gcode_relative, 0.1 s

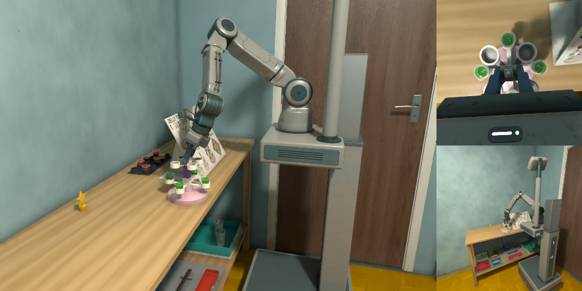R 415 340 149, 42 0 -91, 0 -100 0, 25. Base. Camera -34 1408 525, 28 -92 -27, -96 -29 0

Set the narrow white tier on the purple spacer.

G91 G1 X-0.2 Y0.0 Z-0.6 A0.2 B0.4 C0.1 S0.0
